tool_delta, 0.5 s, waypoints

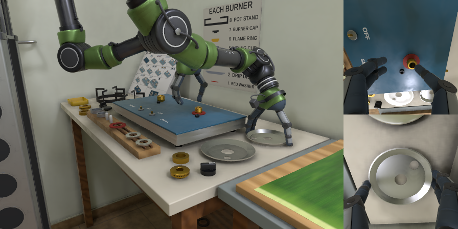R 301 295 779, 0 100 0, -57 0 82, 126, tips 0 -73 145, 12 72 146, -12 71 146. L 58 196 899, 1 100 0, 93 0 36, 59, tips 0 38 145, 12 -37 147, -12 -37 147. Base. Camera 1131, -1 27 96, 100 3 0

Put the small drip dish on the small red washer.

R503507451500499499485t500517505i500488503m500489504 L543352494500500481502t500501500i500499500m500500500 B500500500
